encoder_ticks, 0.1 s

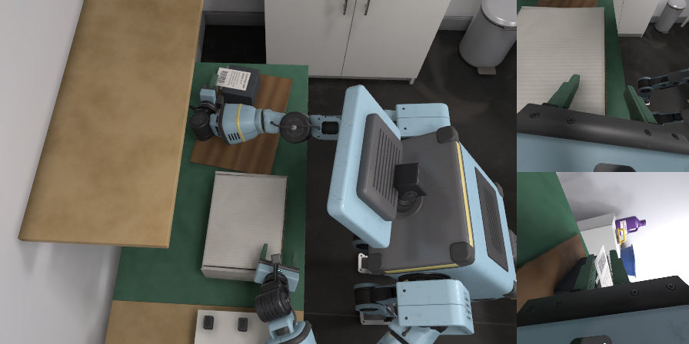R joints 120 11 -121 13 -139 94 14, 700 -514 92, -10 -98 -17, -3 -17 98, 24. L joints 98 50 -51 119 -70 67 -44, 457 92 129, -5 -80 -60, -97 17 -15, 75. Torso joints 254. Base. Camera 450 458 1465, 5 -42 -91, -100 -5 -4
3417,2169,677,2196,467,3121,2207,24,3168,2619,1467,3397,1255,2809,1549,75,254,0,0,2048

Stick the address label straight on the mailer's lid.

3420,2173,677,2206,467,3125,2210,18,3161,2628,1448,3401,1250,2791,1535,75,253,0,0,2048
